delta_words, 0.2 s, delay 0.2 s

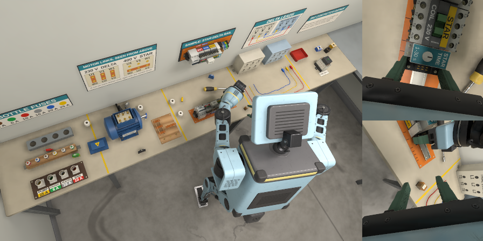R 681 1429 732, -31 73 61, -14 -67 73, 56. L 535 1530 832, -23 97 -11, -44 0 90, 63. Base. Camera 1560, 13 91 40, 99 -14 0

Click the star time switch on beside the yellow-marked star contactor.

R right 0 L right 1 down 1 near 2 close 9 B500500500
